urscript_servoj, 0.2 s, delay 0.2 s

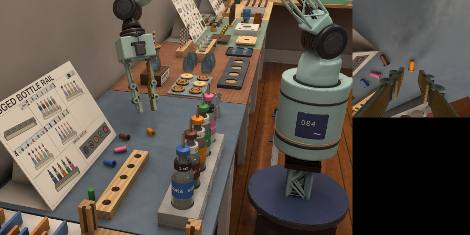R joints 61 39 98 33 53 -125, 530 -600 100, 34 29 -90, -65 76 0, 39. Torso joints 21. Base. Camera 1703 -175 665, -87 -23 -44, -26 97 0
servoj([1.0637, 0.6882, 1.7181, 0.5767, 0.9173, -2.1752])
rq_move(199)
set_torso([0.021])
set_base([0.000, 0.000, 0.0000])

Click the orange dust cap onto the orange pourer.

servoj([1.0599, 0.7000, 1.7262, 0.5616, 0.8865, -2.1738])
set_base([0.000, 0.000, 0.0002])
